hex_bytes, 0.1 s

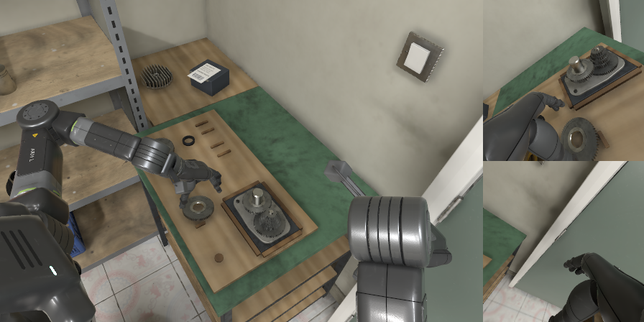R 243 495 228, 0 100 0, 89 0 45, 96, tips 15 -12 123, 21 106 124, 4 106 125, -13 107 122, -28 104 102. L -101 761 527, -1 100 -9, -82 -6 -57, 96, tips 15 10 124, 24 -103 125, 7 -104 125, -10 -41 66, -21 -39 59. Base. Camera 842, 1 76 65, 100 -2 0

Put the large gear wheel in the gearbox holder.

8008008008008008000008008008008008008008008008008008008008008008007EE80F83E7F880782B000800800800800800800800800800800800800800800800800800800
